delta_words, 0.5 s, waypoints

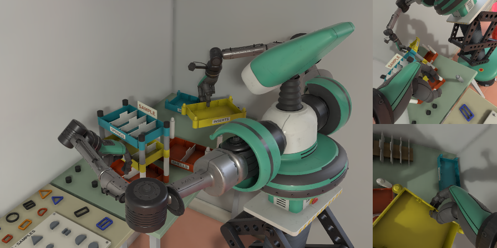R 115 819 1461, 16 91 -37, -38 40 83, 7, tips 15 35 124, 23 58 125, 7 58 125, -10 43 56, -22 42 51. L -183 783 946, 7 99 7, -79 10 -60, 24, tips 15 -27 124, 24 -66 126, 6 -67 125, -10 -41 66, -22 -39 59. Base. Camera 978, 2 53 84, 100 -3 0

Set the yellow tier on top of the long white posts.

R left 14 up 43 near 41 tipnear 1 cw 21 tipright 1 close 7t502516494i499492497m499492496r500500500l501500500 L right 0 close 1t500500500i500500500m500500500r500500500l500500499 B500500500
